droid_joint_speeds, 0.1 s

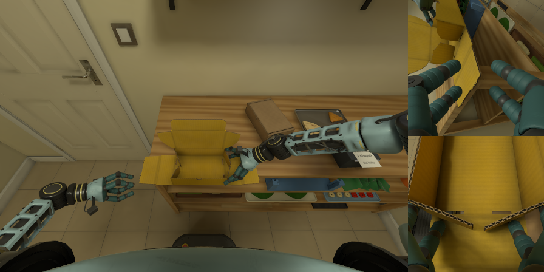R joints 91 42 -141 99 -10 21 158, 403 -96 891, -1 70 -71, 100 1 0, 112, tips 18 -70 128, 19 76 126, -19 50 134, -19 -49 135. L joints -28 47 3 87 126 -70 -96, 328 289 884, 28 -89 -37, -38 25 -89, 34, tips 19 25 132, 19 -25 131, -19 -26 131, -19 25 131. Torso joints 811. Base. Head 0 54. Camera 123 1 1501, 58 0 -81, 0 -100 0

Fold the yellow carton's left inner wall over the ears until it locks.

[0.00, 0.00, 0.00, 0.00, 0.00, 0.00, 0.00, 0.00, 0.000, 0.000, 0.000, 0.000, 0.000, 0.000, 0.000, 0.000, 0.000, 0.000, 0.000, 0.000, 0.62, -0.47, -0.23, -1.11, -0.15, -0.46, -1.20, 0.70, 0.000, 0.000, 0.000, 0.000, 0.000, 0.000, 0.000, 0.000, 0.000, 0.000, 0.000, 0.000, 0.000, 0.000, 0.000, 0.00, 0.00, 0.00]
